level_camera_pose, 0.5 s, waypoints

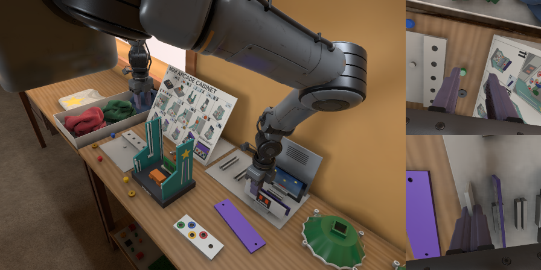R 219 663 581, 0 100 1, 72 -1 69, 4. L -232 586 987, 1 100 0, 71 0 70, 38. Base. Camera 728, 3 60 80, 100 -6 0
R555666395500600501572499569004 L442647497501600500571500570038 B500500500

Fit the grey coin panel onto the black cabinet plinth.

R540645388501600500572499569000
